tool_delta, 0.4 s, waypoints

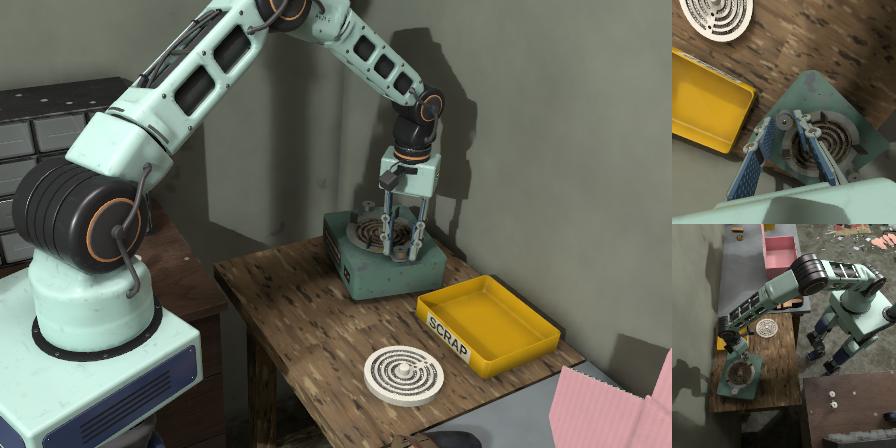R 153 681 1086, 0 100 0, -95 0 30, 35. Base. Camera 792, 2 51 86, 100 -5 0

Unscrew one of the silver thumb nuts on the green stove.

R500500500500500498485 B500500500
